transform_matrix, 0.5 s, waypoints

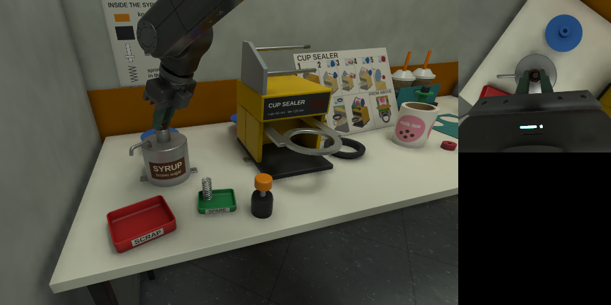R 787 22 154, 48 6 -88, 11 -99 0, 20. Camera 306 355 372, 55 -68 -48, -78 -62 -2
matrix: 0.870 0.115 0.479 0.787 0.100 -0.993 0.057 0.022 0.482 -0.002 -0.876 0.154; gripper: 0.020

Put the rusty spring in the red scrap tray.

matrix: 0.871 0.115 0.477 0.787 0.099 -0.993 0.059 0.022 0.481 -0.004 -0.877 0.184; gripper: 0.000
